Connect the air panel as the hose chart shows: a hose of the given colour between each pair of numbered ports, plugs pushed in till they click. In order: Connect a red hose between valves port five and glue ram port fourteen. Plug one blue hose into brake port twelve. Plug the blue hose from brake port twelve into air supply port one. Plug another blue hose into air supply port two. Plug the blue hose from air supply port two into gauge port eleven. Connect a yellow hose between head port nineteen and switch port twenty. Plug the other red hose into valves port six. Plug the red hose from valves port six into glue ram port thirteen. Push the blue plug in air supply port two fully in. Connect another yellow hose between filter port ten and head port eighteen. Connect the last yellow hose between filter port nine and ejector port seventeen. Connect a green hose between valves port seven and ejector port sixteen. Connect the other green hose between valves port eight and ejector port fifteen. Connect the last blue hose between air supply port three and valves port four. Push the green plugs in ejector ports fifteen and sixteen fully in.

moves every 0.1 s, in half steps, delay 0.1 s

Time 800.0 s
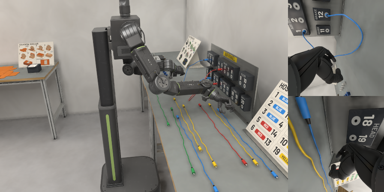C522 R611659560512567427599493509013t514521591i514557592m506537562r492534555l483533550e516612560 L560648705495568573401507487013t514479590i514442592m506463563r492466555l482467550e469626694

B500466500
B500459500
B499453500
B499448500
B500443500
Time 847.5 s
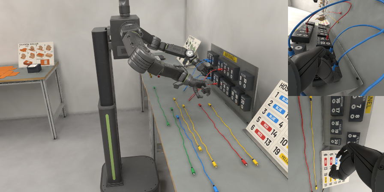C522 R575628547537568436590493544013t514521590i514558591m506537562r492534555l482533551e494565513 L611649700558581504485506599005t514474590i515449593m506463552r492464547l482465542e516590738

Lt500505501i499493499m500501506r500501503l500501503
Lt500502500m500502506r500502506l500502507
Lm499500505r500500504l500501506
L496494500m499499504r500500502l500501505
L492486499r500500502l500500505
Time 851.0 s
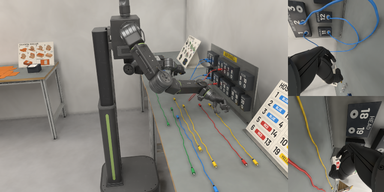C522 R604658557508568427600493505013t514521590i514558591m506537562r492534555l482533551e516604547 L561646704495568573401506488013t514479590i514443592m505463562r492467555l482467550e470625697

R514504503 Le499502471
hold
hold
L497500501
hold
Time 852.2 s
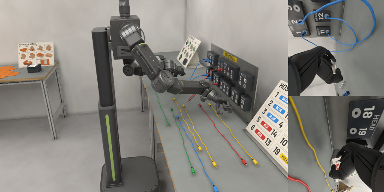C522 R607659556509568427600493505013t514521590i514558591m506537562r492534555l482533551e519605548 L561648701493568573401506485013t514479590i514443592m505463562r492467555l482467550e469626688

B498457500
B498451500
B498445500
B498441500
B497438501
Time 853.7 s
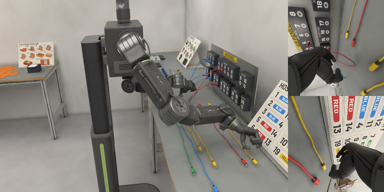C522 R611659471509568427600493505013t514521590i514558591m506537562r492534555l482533551e524605465 L565648616493568573401506485013t514479590i514443592m505463562r492467555l482467550e474626605

B500486500
hold
hold
hold
hold
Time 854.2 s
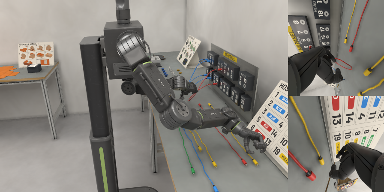C522 R612659465509568427600493505013t514521590i514558591m506537562r492534555l482533551e524605458 L566648610493568573401506485013t514479590i514443592m505463562r492467555l482467550e474626599

hold
hold
hold
hold
hold
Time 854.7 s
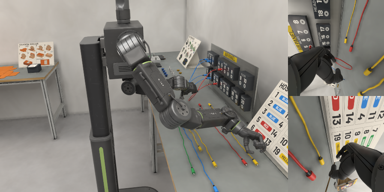C522 R612659465509568427600493505013t514521590i514558591m506537562r492534555l482533551e524605458 L565648610493568573401506485013t514479590i514443592m505463562r492467555l482467550e474626599

R497498501 L524508504e521500485
L554518505
R496498498 L586530507
R496500498 L607536507
R494498498 L620540508e616482502
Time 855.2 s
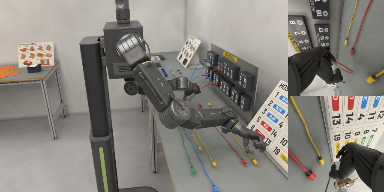C522 R612659465509568427600493505013t514521590i514558591m506537562r492534555l482533551e524605458 L572650611493567574401506485013t514479590i514443592m505463562r492467555l482467550e480626597

L622540509e621472506
L609536508e614468512
R496498500 L591530509498502499500e599466517
L562520506e571472516
R496498500 L536510506
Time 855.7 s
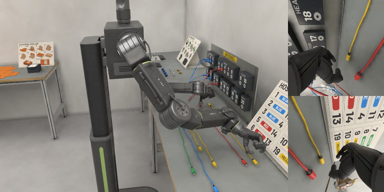C522 R611659464509568427600493505013t514521590i514558591m506537562r492534555l482533551e524605457 L595658612493567574401506485013t514479590i514443592m505463562r492467555l482467550e502621597

hold
hold
L499500502
hold
hold
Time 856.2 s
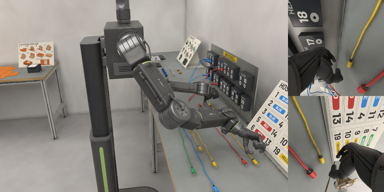C522 R611659464509568427600493505013t514521590i514558591m506537562r492534555l482533551e523604457 L599659613493568573401506485013t514479590i514443592m505463562r492467555l482467550e508619599

hold
R497522503500498500500 L497520501
R497544503500494500500 L498542499500498500500
R497556503 L498556499
R499554502 L500554500
R498544504 L497544501
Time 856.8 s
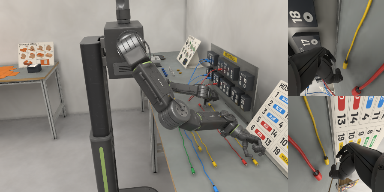C522 R611663465510568427600493506013t514521590i514558591m506537562r492534555l482533551e523606459 L599663613493568573401506485013t514479590i514443592m505463562r492467555l482467550e509618598

R497532501 L497530501
L496518500
L497508501
R497502501t501500500 Lt501500501
hold
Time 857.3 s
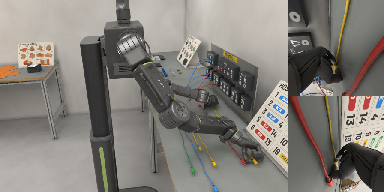C522 R611671465510568427599493508013t513522590i514558591m506537562r492534555l482533551e524607462 L599671613493568573401506484013t513478590i514443592m505463562r492467555l482467550e511617597

hold
hold
R498500504t502500501 Lt502501501
Lt503501501
Rt503499501
R498500504t503499501
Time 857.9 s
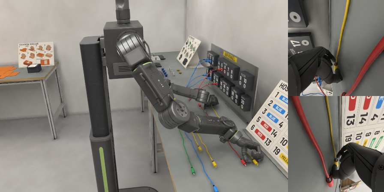C522 R611671465510568427599493508013t513522590i514558591m506537562r492534555l482533551e524608463 L600671612493568573401506484013t513478590i514443592m505463562r492467555l482467550e511617597

Rt504499501
Lt504501502
hold
Rt505499501
Rt503502501i500498500 Lt503498501i501503500
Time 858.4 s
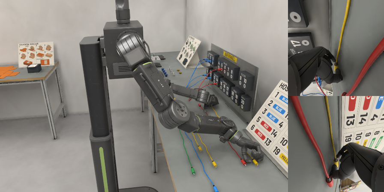C522 R611671465511568427599493508013t513522590i514558591m506537562r492534555l482533551e524608463 L600670612493568573401506484013t513478591i514443592m505463562r492467555l482467550e511617597

Rt502505500i500495500 Lt502495500i501505500
Lt501495500
Ri501495500 Li500505500
Ri501495500 Li500505500
Ri501495500 Li500505500
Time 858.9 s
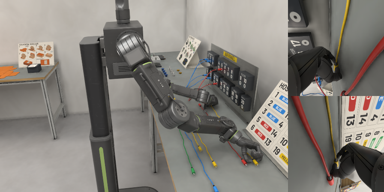C522 R611671465510568427599493508006t513525590i515552591m506537562r492534555l482533551e524608463 L600671613493568573401506484006t513474590i515448592m505463562r492467555l482467550e511617597

Rt501502500i500495500 Lt502498500i501505500
Rt501503500i500495500 Lt502497500i501506500
Rt501500500i500499499 Lt501501500i500502499
Rt502503498i501496497m500500499r500500499l500500499 Lt501498498i501504497m500500499r500500499l500500499
Rt502506497i502493496m500500497r500500497l501500498 Lt501494496i501507495m500500497r500500498l500500498
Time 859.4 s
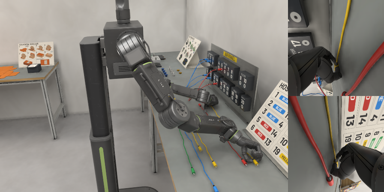C522 R611671465511568428599493508004t513526590i515549592m506537562r492534555l482533550e524608463 L600670613493568573401506484004t514473591i515451592m505463562r492467555l482467550e511617597

Rt502507497i501492496 Lt502493496i502508495r500500497l501500498
R497498501t502508497i501492496m500500497l501500498 Lt502493497m500500497l501500498
R497494503m500500497r499500498l500500498 L497496501i502509496m500500497r500500498l501500498
R497484503r499500498l500500498 L496486498r500500498
R498468506t501507498i501493497m500500497r500500498l500500498 L498470495t501492497m500500497r500500498l500500498
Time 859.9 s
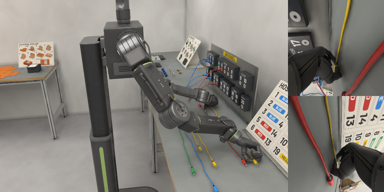C522 R611671465511568428599493508003t514527590i515549591m506537558r492534552l483533548e524608463 L600671613493568573401506484003t514473589i516451591m505463558r492467552l483467548e511617597

R498448510t501504499i501495499r500500498l500500498 L497448490t501493498i500507497r500500498l500500498
R496422516t500503499i501496499m500500498r500500498 L497424486t500496499i499504498m500500498r500500498
R495402517r500501498l500501498 L498404484t500497499m500499498r500499498l500499498
R495396517t500504498i500496497e505474466 L500396485t501496498e499500502
R496402516t501505498i501495497m500501499 L499402487t501495498i501505497e506498507
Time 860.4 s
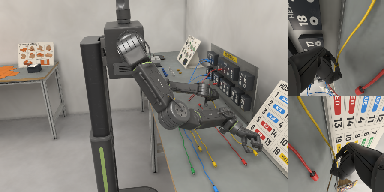C522 R611658468511568428599493508003t514527590i516548592m506537555r492534549l482534545e523606458 L600658610493568573401506485003t514473590i515452592m505463554r492466549l482466545e508618597

R497430512t501506497i501494496r500501499l500501499 L499430491t501494498i501506497r499499499l500499499
Rt501507497m500501499 Lt500493497i501507496m500500499
Rt500508497i501493496l500501499 Lt501492497
Rt500505498i501495498m500500499r499501499 Lt500495498i501505497r500499499l500499499
Rt500503499i501497499 Lt501497498i501503498
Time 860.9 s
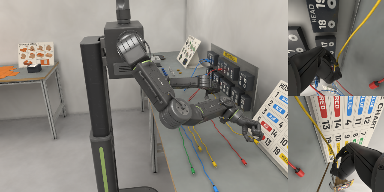C522 R611647469511568428599493508003t514527590i515548592m506538553r492536548l482535543e524602454 L600647609493568573401506484003t514473590i515452592m505462553r491465548l482465543e509618598

Rm500499501r500500501 Lm500500501r500499500l501500500
Ri501496498l501499501 Lt500497499l500501501
R496496509500494500500 L494498498500504500500r500500501
R492494520500488500500 L493496491500510500500
R485492537502476501500 L488494482497524501500
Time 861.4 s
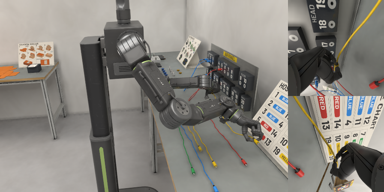C522 R611647469511568428599493508003t514527590i516548592m506537554r492536548l482534544e524602454 L600647608493568573401506485004t514474590i516452591m505462554r492464548l482465544e509618598

R479488552501466503500 L483490472497536501500
R475486566503458503500 L478488463495544502500
R472486573503454503500 L477488460495548502500t500496498i500504498m500500501
R472486575503452503500t500504498 L478486459497550503500t500495498i500505498
R473486576503450503500t501505498i501495497r500500499 L478486459497552503500t501494498m501500500
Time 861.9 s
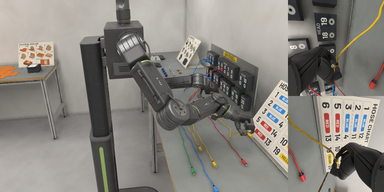C522 R607645481527569433594494533003t514527590i516548592m506537554r492536548l482534544e521601450 L597645602511569571401505511004t514473590i515452591m505462554r492465548l481466544e501621602

R474484574503450503500t501506497i501494496m500501499l500501499 L478486459497552503500t501493498i501506497m500500499r500499499l500499499e470504553
R473484576503450503500t501507497i501493496 L477488460495552502500t501492497i501507496e478498564
R474484574503450503500t501508497 L477488460495550502500i502508495m500500499e484494567
R473484576505450504500i501492496 L477488460494550504500e488490562
R474484574505450504500r500501499 L477488460494552504500
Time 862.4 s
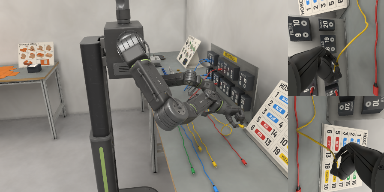C522 R603643494545571445580496560003t514527590i516548592m506538553r492536548l482535543e519599446 L595643594531571563409504541003t514473590i515452592m505462553r492464547l481465543e495622612

R474486574505450504500 L478486459494552504500i501508496
R474486574503450503500m500500499 L478488459494552504500
R474486574503450503500 L479488461494552504500
R474484574503450503500 L479488461494552504500
R474484574505450504500 L481486462495552502500
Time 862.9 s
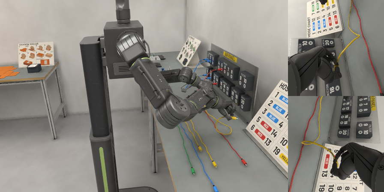C522 R598640511559573466553496585003t514527590i517548592m506538552r492536547l482535543e520595444 L591641584550574545431503572003t514473590i516452592m506462553r492464547l481465543e494619623

R476482574505450504500 L481486462495552502500
R477484573505450504500 L481486462494550504500
R481486572503450503500 L489490463496550505500
R486490570502452505500 L499494465496550505500
R507500563502454505500e559460520 L531506476496546505500
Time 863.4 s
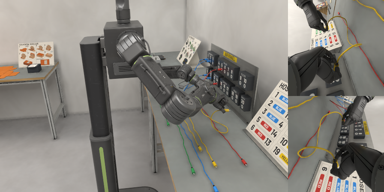C522 R594637526565575489522495597003t513527590i517548592m506538552r492536547l482535543e525591444 L588638575561576523460504591003t513473590i516452592m506462553r492464547l481465543e497613634

R527510554503458503500e568456530 L565522488494542504500
R548516548503464503500 L600534498495538502500
R559520541503468503500 L619540505495532502500
R559514535504476502500 L617536509497524501500
R554508526502484501500 L605530513498516499500
